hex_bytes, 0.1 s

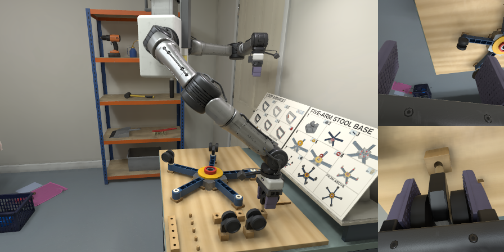R 283 500 730, -4 100 -1, -14 0 99, 49. L 367 94 1303, 0 100 0, -20 0 -98, 94. Base. Camera 1406, 0 29 96, 100 -1 0

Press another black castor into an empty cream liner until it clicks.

7EE8766FF800800800943800800800800800800000800800800
